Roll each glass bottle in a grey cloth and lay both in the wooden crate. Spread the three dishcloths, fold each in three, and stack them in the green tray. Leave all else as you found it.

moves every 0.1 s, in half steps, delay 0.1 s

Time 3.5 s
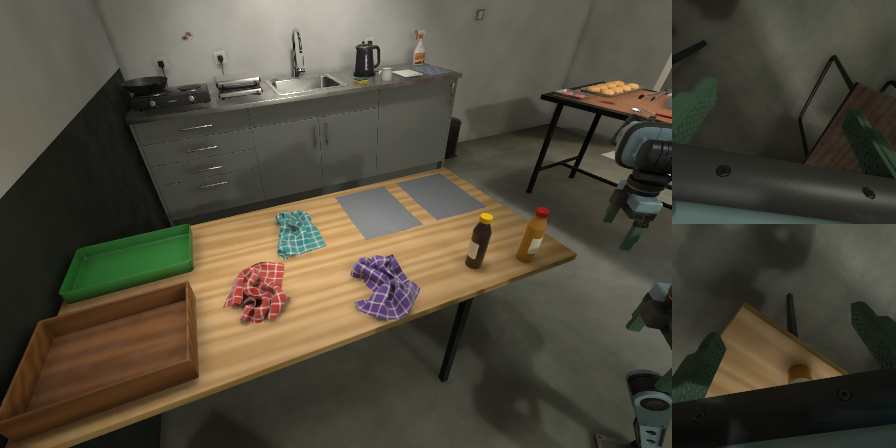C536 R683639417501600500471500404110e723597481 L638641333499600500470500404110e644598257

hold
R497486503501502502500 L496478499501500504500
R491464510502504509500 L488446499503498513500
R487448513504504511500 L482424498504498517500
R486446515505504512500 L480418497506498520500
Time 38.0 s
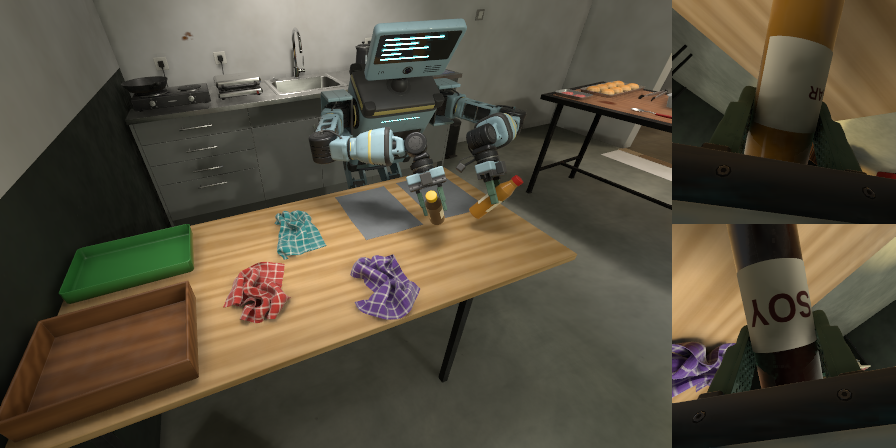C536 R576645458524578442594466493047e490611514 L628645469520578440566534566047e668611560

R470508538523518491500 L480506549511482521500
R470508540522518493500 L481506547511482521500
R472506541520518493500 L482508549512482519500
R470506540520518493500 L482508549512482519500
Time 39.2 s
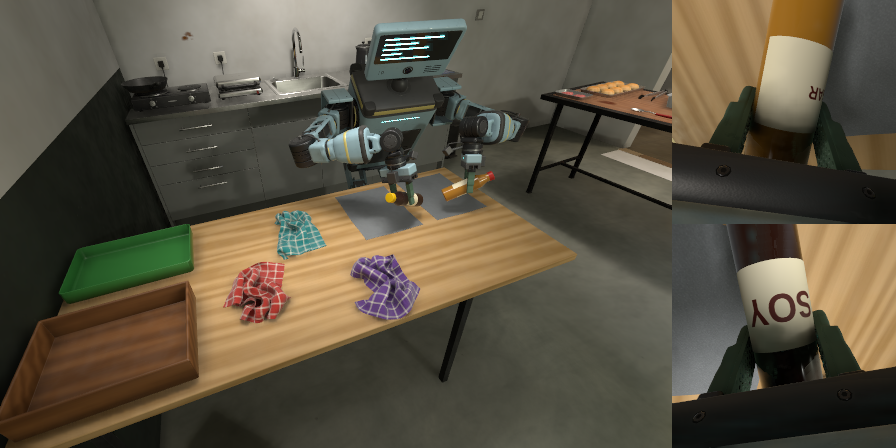C536 R556652483523594476574467441047e472616519 L616652500499594467517533593047e675620566

R474516539521516491500 L480516549512484519500
R472516539521518491500 L481516547512484519500e515516516
R472516541522518493500 L479518546512482519500
R472518541522518493500 L480516549511482521500
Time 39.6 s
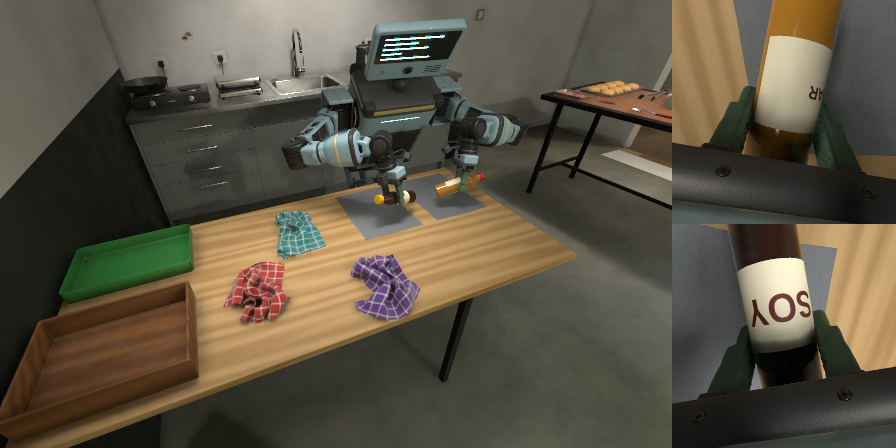C536 R550656492526596488563474427047e464620522 L611656511488596474501526597047e678624569

R472516539522518493500 L480514549511482521500
R472516541523518491500 L481516547512482519500
R472516539523518491500e459504527 L479516546512484519500
R472516539523516491500 L478516548511484521500
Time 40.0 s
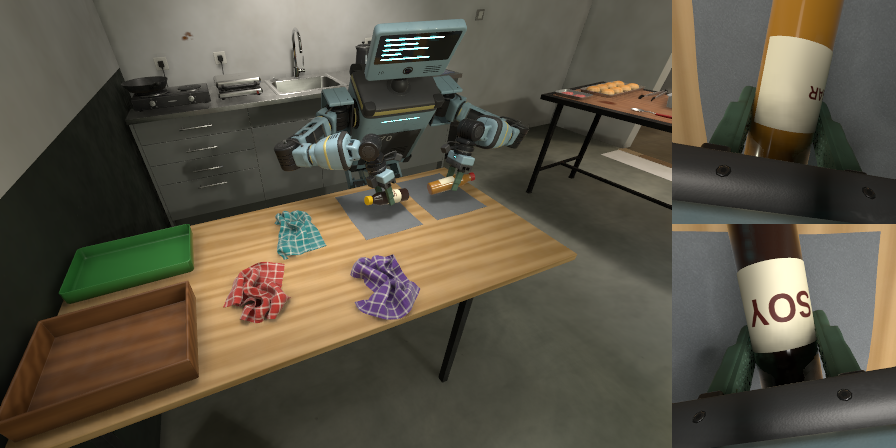C536 R544660500531595501551484416047e456623527 L607660521477595480484517597047e681630574

R472516539520516493500 L479516546511482521500
R472516539520518493500 L481516547512482519500
R475512537520516493500 L482512543512484519500
R484506523514510495500 L487508528507490512500
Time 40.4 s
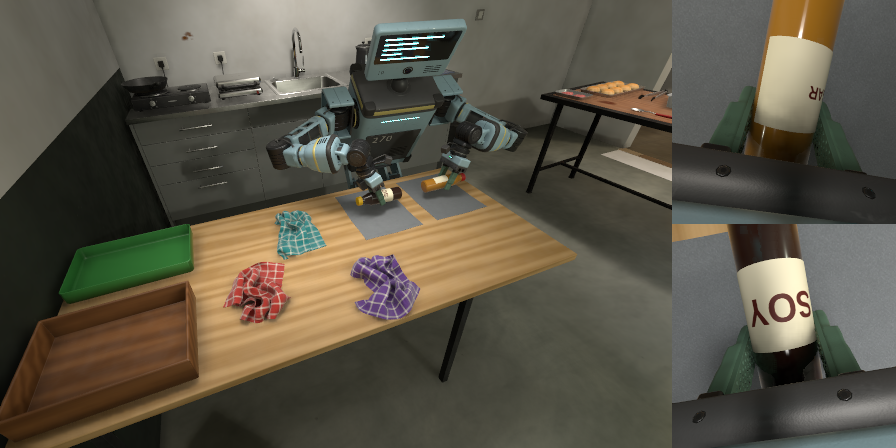C536 R538664509537592511539495408047e448624533 L603664531465592484469505595047e684635580

R494502507
L500498500
hold
hold
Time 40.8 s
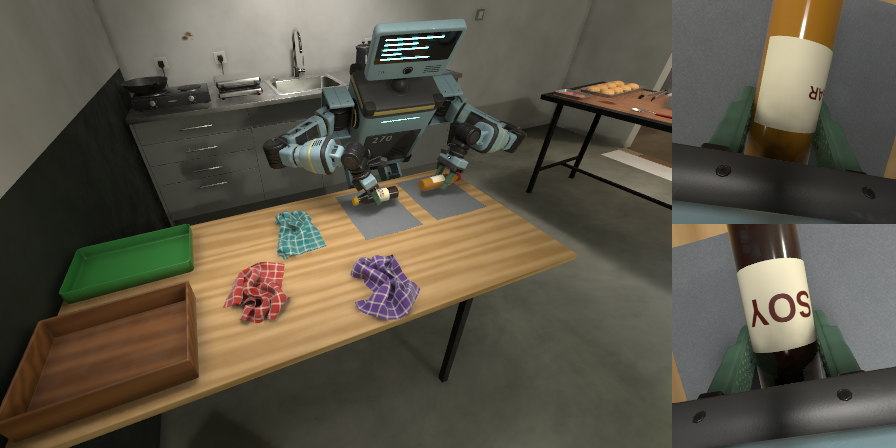C536 R536665511539591515535500406047e445624536 L601665534461591486465500594047e685637582

R500502502 L500502500
R500506500 L500506500500500502500
R500510500 L500508500
R500508500 L502508500
